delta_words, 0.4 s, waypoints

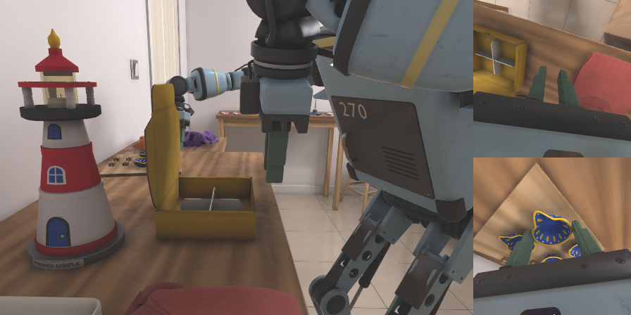R -231 232 1084, -8 97 -23, 94 0 -33, 63. L 48 109 384, -1 96 26, 1 26 -96, 20. Base. Camera 287, 0 25 97, 100 -1 0

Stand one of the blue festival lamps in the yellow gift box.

R right 27 up 50 near 50 cw 5 close 5 L right 0 B500500500
